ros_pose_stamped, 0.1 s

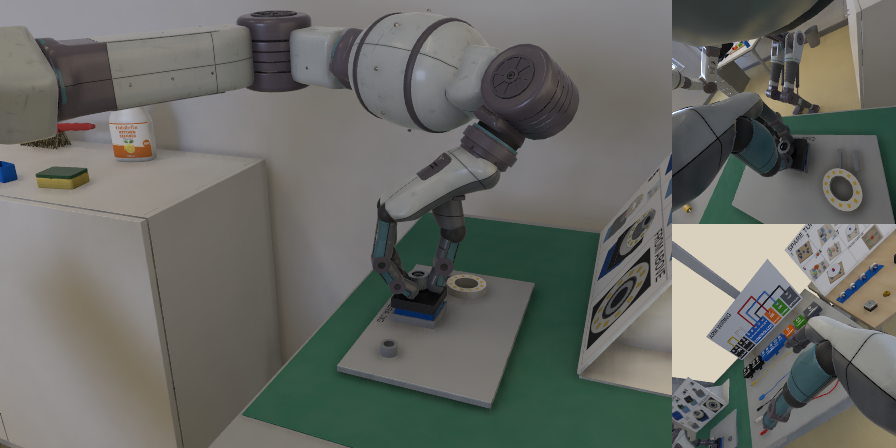R 701 -42 281, -9 93 -36, 93 -5 -36, 119, tips 21 -14 152, 30 130 154, 6 130 155. L 480 629 62, 0 0 -100, 54 84 0, 13, tips 18 -39 153, 35 -74 155, 9 -71 154. Camera 942 123 406, -72 59 -37, 64 76 -4
right_pose: {position: {x: 0.7009, y: -0.0415, z: 0.2814}, orientation: {x: -0.664, y: -0.488, z: -0.290, w: 0.487}}
right_gripper: {position: 0.1190}
right_thumb: {thumb_x: 0.0213, thumb_y: -0.0136, thumb_z: 0.1519}
right_index: {index_x: 0.0300, index_y: 0.1296, index_z: 0.1536}
right_middle: {middle_x: 0.0057, middle_y: 0.1302, middle_z: 0.1545}
left_pose: {position: {x: 0.4795, y: 0.6290, z: 0.0625}, orientation: {x: 0.282, y: 0.959, z: 0.001, w: 0.002}}
left_gripper: {position: 0.0132}
left_thumb: {thumb_x: 0.0179, thumb_y: -0.0387, thumb_z: 0.1530}
left_index: {index_x: 0.0346, index_y: -0.0738, index_z: 0.1552}
left_middle: {middle_x: 0.0092, middle_y: -0.0709, middle_z: 0.1537}

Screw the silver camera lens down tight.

right_pose: {position: {x: 0.7007, y: -0.0412, z: 0.2815}, orientation: {x: -0.664, y: -0.488, z: -0.289, w: 0.487}}
left_pose: {position: {x: 0.4774, y: 0.6311, z: 0.0635}, orientation: {x: 0.274, y: 0.962, z: 0.000, w: -0.003}}
left_gripper: {position: 0.0005}
left_thumb: {thumb_x: 0.0189, thumb_y: -0.0417, thumb_z: 0.1520}
left_index: {index_x: 0.0336, index_y: -0.0718, index_z: 0.1541}
left_middle: {middle_x: 0.0092, middle_y: -0.0699, middle_z: 0.1537}
